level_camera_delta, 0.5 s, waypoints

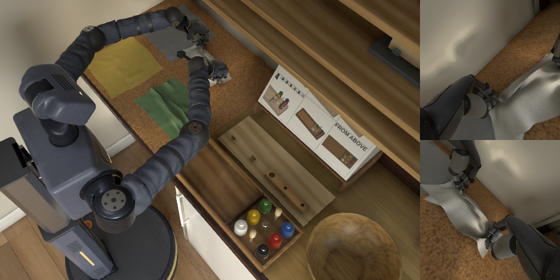R 18 1318 1050, 3 100 3, 64 -4 77, 0, tips 17 46 120, 23 60 125, 6 59 124, -10 43 56, -22 41 51. L -43 1310 1226, 0 100 0, -86 0 -50, 0, tips 16 -45 122, 26 -54 125, 2 -50 123, -10 -43 56, -22 -42 51. Base. Camera 1332, 0 87 50, 100 0 0

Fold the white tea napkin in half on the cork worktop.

R504502502500500500500t503522488i498484494m499487493r500500500l501500501 L501500500500500499500t503474486i494515494m503509494r500500500l500500500 B500500500
